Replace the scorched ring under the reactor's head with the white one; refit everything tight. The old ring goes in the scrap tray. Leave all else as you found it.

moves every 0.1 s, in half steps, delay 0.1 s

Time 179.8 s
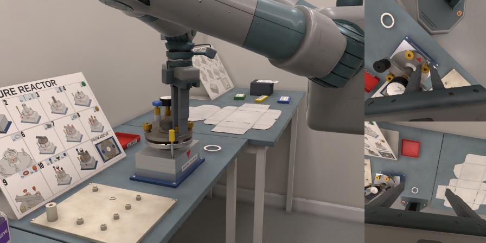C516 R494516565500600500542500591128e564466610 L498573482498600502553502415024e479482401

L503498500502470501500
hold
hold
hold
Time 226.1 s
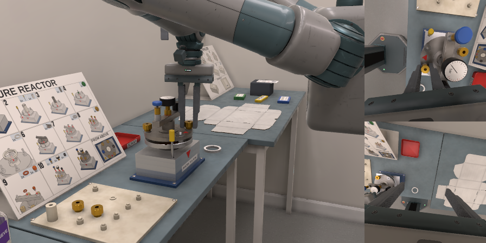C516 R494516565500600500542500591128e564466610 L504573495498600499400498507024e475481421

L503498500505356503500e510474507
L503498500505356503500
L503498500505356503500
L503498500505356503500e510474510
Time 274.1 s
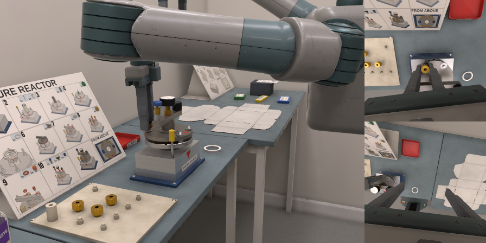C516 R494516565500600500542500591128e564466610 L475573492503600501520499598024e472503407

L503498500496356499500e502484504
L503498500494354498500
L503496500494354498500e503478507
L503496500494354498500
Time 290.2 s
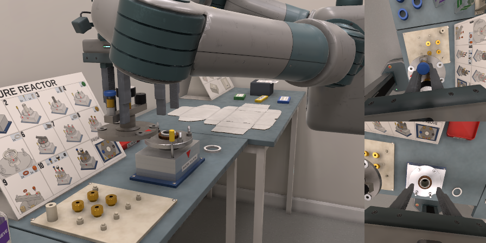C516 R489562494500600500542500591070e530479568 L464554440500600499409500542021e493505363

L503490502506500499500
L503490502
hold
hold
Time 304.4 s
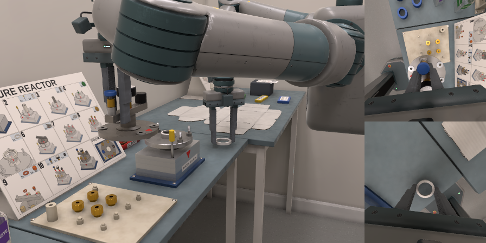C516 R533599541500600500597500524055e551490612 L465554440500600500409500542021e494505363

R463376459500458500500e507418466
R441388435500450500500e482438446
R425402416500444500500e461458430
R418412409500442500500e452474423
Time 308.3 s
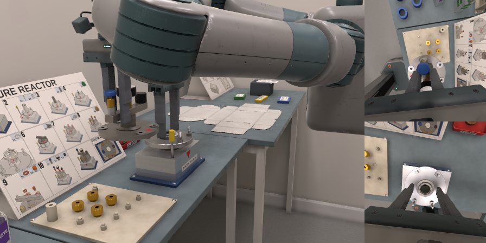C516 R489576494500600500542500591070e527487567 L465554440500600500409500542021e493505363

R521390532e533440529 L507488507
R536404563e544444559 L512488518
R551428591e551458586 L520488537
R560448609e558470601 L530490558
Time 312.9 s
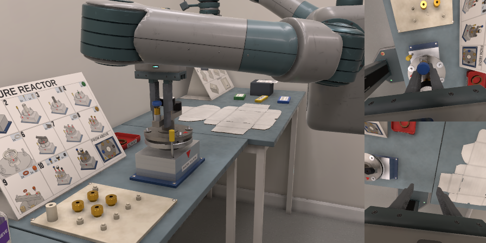C516 R523541558500600500542500591070e578471623 L485570485500600500409500542021e473504402

hold
L503504500500500500516
hold
hold
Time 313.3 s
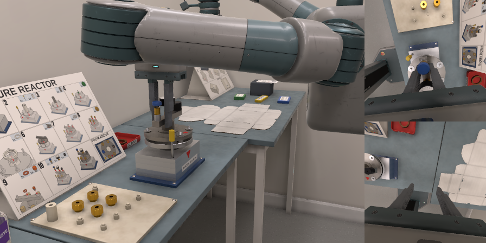C516 R523541558500600500542500591070e578471623 L485570485500600500409500542038e473504402

hold
L503496500
L503472500
L503440500
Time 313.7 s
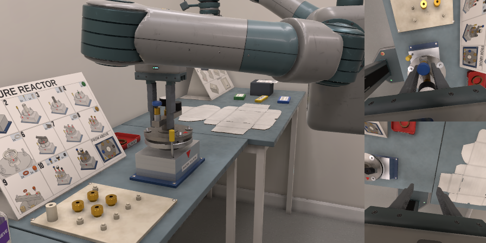C516 R523541558500600500542500591070e577471623 L486570485500600500409500542037e473505402

L501400498e509446501
L497376490500498500500e515432496
L481390457500490500500
L465424416500480500500
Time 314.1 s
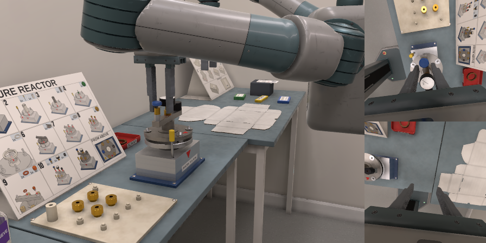C516 R523541558500600500542500591070e577471623 L485557485500600500409500542037e474497401

L447468381500470500500
L440500368500462500500
L436538373498458499500e546540391
L438566384497456500500
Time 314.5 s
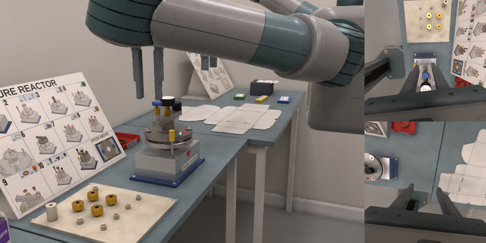C516 R523541558500600500542500591070e578471623 L478548468500600501404500527037e481496385

L437586396497456500500
L438596401499456502500
L437600403499456502500
L437602403499456502500
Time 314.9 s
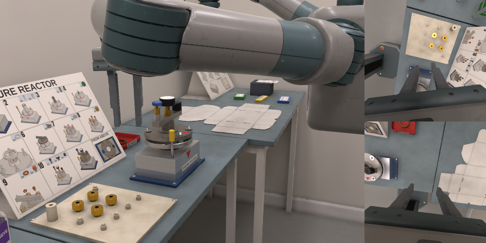C516 R523541558500600500542500591070e578471623 L466561450501600500400501501037e489505368

L438602404499456502500
L444604410499456502500
L457602433499456502500e525528471
L474596457499458502500
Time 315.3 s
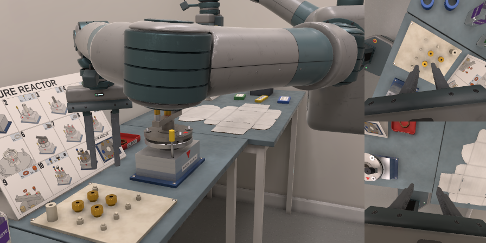C516 R523541558500600500542500591070e577471623 L456579433501600500403501475037e496514359

L488578482499466502500
L497556493500478503500
L503532500500488503500
hold
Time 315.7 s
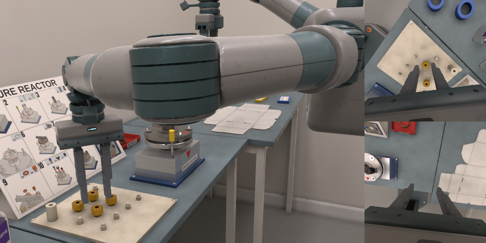C516 R523541558500600500542500591070e578471623 L452594427501600500410501455037e498518357

hold
L502498501500500500500
hold
hold
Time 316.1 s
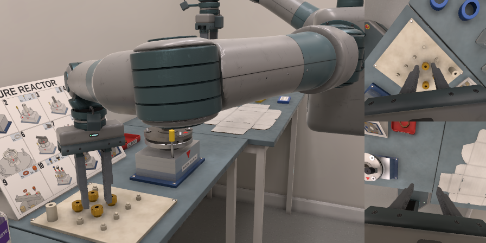C516 R523541558500600500542500591070e578471623 L452596427500600500412500453037e498518356

L502508501
L502518501
L502524501
L502522501
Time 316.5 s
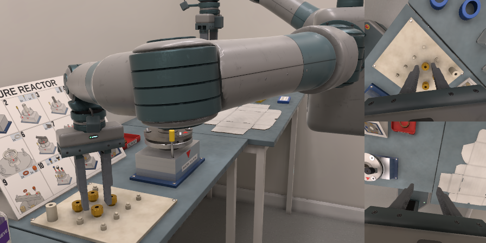C516 R523541558500600500542500591070e578471623 L452597427500600500411500453037e498519357

L502518501
L502514501
hold
L503502500
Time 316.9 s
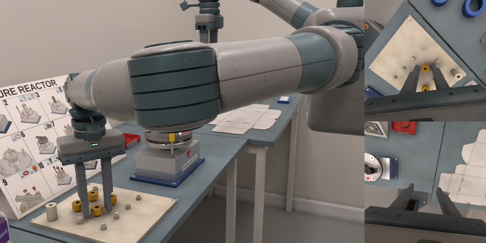C516 R523541558500600500542500591070e578471623 L452601427500600500411500454037e498520357

hold
L504498501500500500462
hold
hold
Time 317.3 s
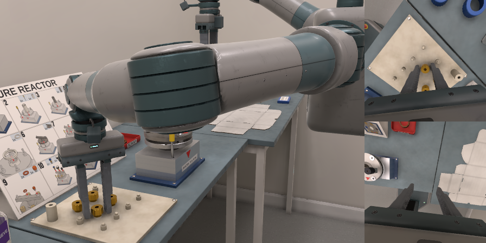C516 R523541558500600500542500591070e578471623 L452602427500600500411500454024e498520357

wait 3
L502468501500494500500
L505438503500482500500
L523404519500458500500
L548390537500432500500
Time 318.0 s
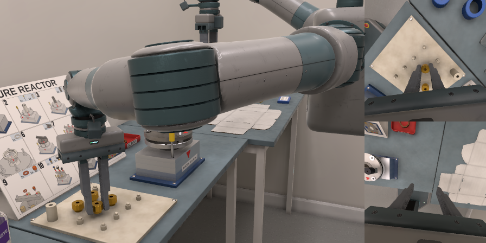C516 R523541558500600500542500591070e578471623 L452598428500600500413500450024e498519357

L577392558500416500500e488468513
L596404572498410499500e477462528
L607416581498408499500
L611420585498406499500
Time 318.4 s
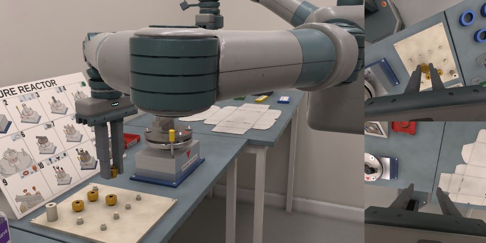C516 R523540558500600500542500591070e577471623 L462580436499600500443500418024e497514358

L610422584501408498500
L609424585501408498500
L599438595501410498500
L588452610500410497500e437438612
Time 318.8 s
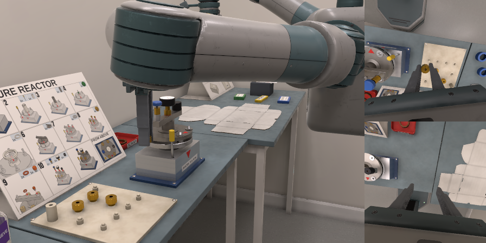C516 R523541558500600500542500591070e578471623 L480567450499600500494500400024e491507366

L576472628500410497500
L564488637501408498500
L553512619501408498500
L536530587503408500500
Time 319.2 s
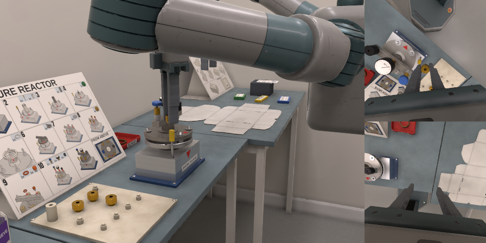C516 R523541558500600500542500591070e577471623 L493561470500600499545499411024e480497387

L522542548503430500500e481502558
L512540521503458500500
L505528506
hold
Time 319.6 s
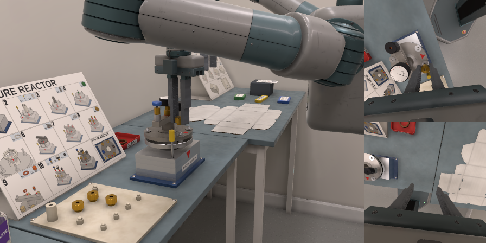C516 R523541558500600500542500591070e577471623 L498567482500600500579500438024e475495400

hold
hold
hold
hold
hold
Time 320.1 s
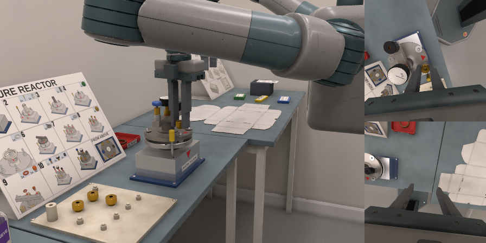C516 R523541558500600500542500591070e577471623 L498569482500600500580500440024e475496400

hold
L500498500
hold
hold
L501500498
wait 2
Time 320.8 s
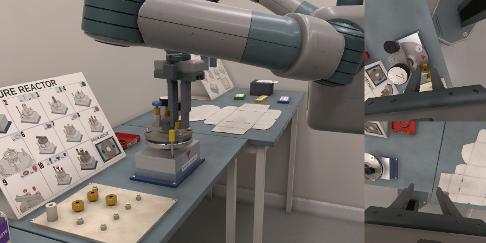C516 R523541558500600500542500591070e577471623 L497569482500600500580500440024e475496400

hold
L503502500
L503508500
L503512500
L503512500
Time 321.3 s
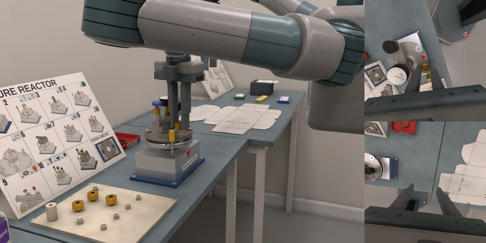C516 R523541558500600500542500591070e577471623 L498570482500600500580500440024e475497400

L503510500
L501508498500508500500
L500506500500548500500
L502502501500594500500
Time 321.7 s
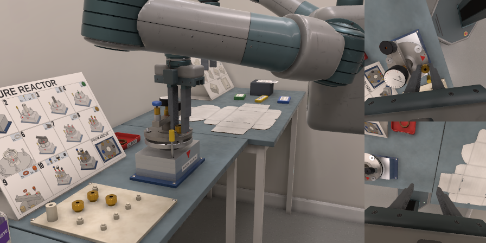C516 R523541558500600500542500591070e577471623 L498572482500600500578500438024e474498400

L502502501500626500500e496516502
L502502501500640500500
L502502501500644500500
L502502501500646500500e496518502
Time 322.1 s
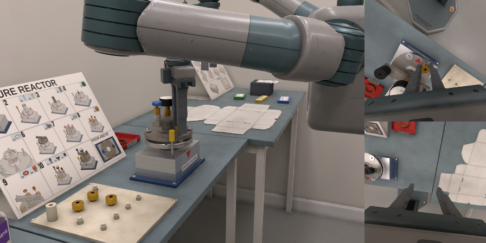C516 R523541558500600500542500591070e577471623 L498572482500600500518500402024e474500401

L502502501500646500500
L502502501500646500500e497512500
L502502501500646500500
L502502501500646500500
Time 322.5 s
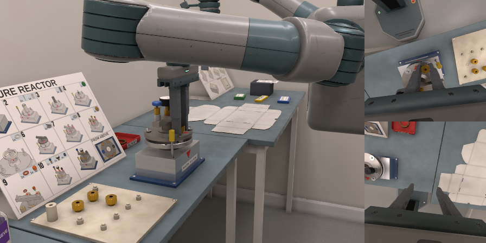C516 R523541558500600500542500591070e577471623 L498572482500600500438500422024e473503401

L502500501500646500500e496520502
L502500501500646500500
L502500501500646500500e497512500
L502500501502646501500
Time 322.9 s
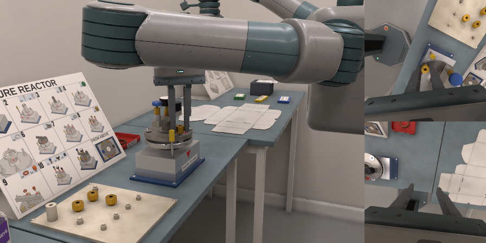C516 R523541558500600500542500591070e577471623 L498572481500600500400500495024e473506401

L502500501502646501500
L502500501502646501500e498518499
L502500501502646501500
L502500501502646501500e500512497
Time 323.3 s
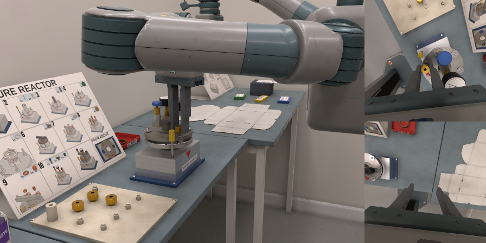C516 R523541558500600500542500591070e577471623 L497572482500600500431500573024e473508401

L502500501502646504500
L502500501502646504500
L502500501502646504500e500516497
L502500501502644504500
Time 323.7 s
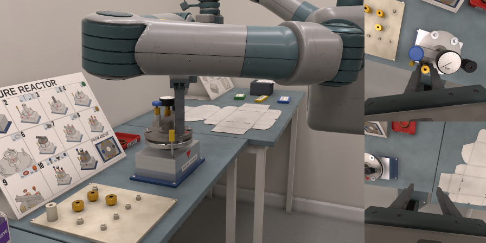C516 R523541558500600500542500591070e578471623 L497573482499600501511499599024e473510401

L502500501500644503500e500512497
L502500501500644503500
L502500501499644504500
L502498501501638506500e501508496
